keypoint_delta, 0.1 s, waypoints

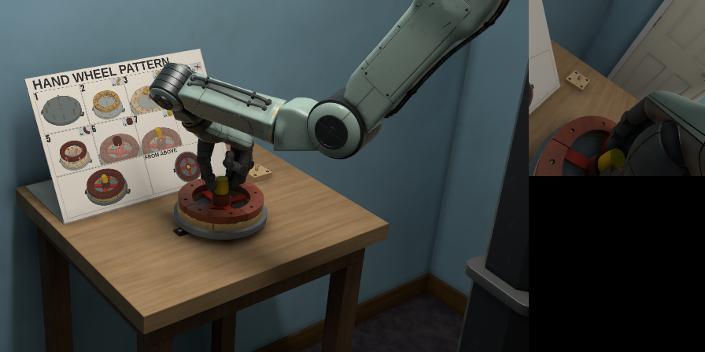R -38 761 1472, 0 100 0, 84 0 54, 23, tips 20 33 148, 31 74 150, 8 74 150, -14 51 68. Base. Camera 854, 3 45 89, 100 -6 0

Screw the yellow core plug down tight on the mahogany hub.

R500500499506500478491501523t500496500i500508500m500508500r500499504 B501500500
